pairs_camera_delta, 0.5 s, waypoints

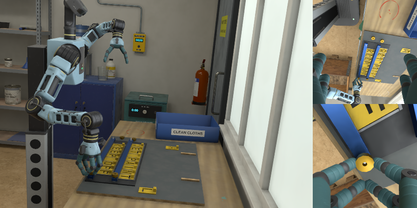R -280 281 1317, -10 98 15, 85 16 -49, 19, tips 18 -18 131, 19 18 131, -19 6 126, -19 -6 127. L -242 -264 1920, -4 99 -11, 99 5 11, 112, tips 19 66 131, 19 -66 131, -19 -66 131, -19 66 131. Base. Camera 652, 7 -97 -23

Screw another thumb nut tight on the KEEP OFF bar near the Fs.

R: position x=-8 y=-4 z=+20 rotation rx=-5.4 ry=+71.7 rz=+17.1 grip=-15 thumb thumb_x=+0 thumb_y=+12 thumb_z=-4 index index_x=+0 index_y=-20 index_z=-8 middle middle_x=+0 middle_y=-5 middle_z=-2 ring ring_x=+0 ring_y=+6 ring_z=-3 | L: position x=+0 y=+0 z=+0 | base forward=+0 left=+0 turn_left=+0.0
